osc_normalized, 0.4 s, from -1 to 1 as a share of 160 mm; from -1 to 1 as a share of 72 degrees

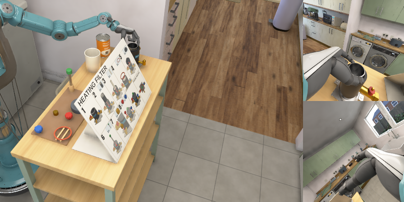R 415 -378 526, 66 75 -6, 75 -65 14, 96, tips 15 -12 123, 21 106 124, 4 106 125. L 609 599 143, 70 -45 -56, -54 -84 0, 35, tips 16 -12 125, 15 -79 125, 6 -45 63. Base. Camera 1403 -599 1126, -33 63 -70, 84 53 8

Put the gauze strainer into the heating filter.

[0.000, 0.000, 0.000, 0.000, 0.000, 0.000, -1.00, 0.000, 0.000, 0.000, 0.000, 0.000, 0.000, 0.000, 0.000, 0.000, 0.000, 0.000, 0.000, 0.000, 0.000, 0.000, 0.17, 0.000, 0.038, 0.000, -0.003, -0.038, 0.001, 0.000, 0.000, 0.000, 0.000, 0.000, 0.000]
